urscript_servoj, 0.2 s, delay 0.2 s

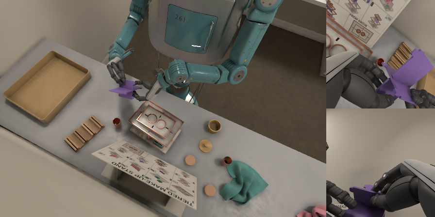R joints -25 10 8 107 145 -39 -91, 375 -206 276, 67 72 -21, 56 -29 78, 0, tips 17 41 125, 25 55 126, 5 53 126. L joints 26 4 -52 102 27 -67 117, 380 -151 253, -11 -94 -33, -66 -18 73, 24, tips 15 -27 125, 23 -66 126, 6 -66 125. Torso joints 471. Base. Camera 798 73 1009, -43 -9 -90, -31 95 6
servoj([-0.4325, 0.1805, 0.1362, 1.8717, 2.5314, -0.6721, -1.5970]) # right
rq_move(255) # right
set_thumb([0.017, 0.041, 0.125]) # right
set_index([0.025, 0.055, 0.126]) # right
set_middle([0.005, 0.053, 0.126]) # right
servoj([0.4539, 0.0704, -0.9155, 1.7769, 0.4799, -1.1705, 2.0408]) # left
rq_move(191) # left
set_thumb([0.015, -0.027, 0.125]) # left
set_index([0.023, -0.066, 0.126]) # left
set_middle([0.006, -0.066, 0.125]) # left
set_torso([0.471])
set_base([0.000, 0.000, 0.0000])

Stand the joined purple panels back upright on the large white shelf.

set_thumb([0.018, 0.066, 0.113]) # right
set_index([0.022, 0.044, 0.121]) # right
set_middle([0.005, 0.041, 0.119]) # right
servoj([0.4531, 0.0714, -0.9155, 1.7787, 0.4794, -1.1713, 2.0410]) # left
rq_move(237) # left
set_thumb([0.015, -0.036, 0.125]) # left
set_index([0.024, -0.056, 0.126]) # left
set_middle([0.006, -0.058, 0.125]) # left
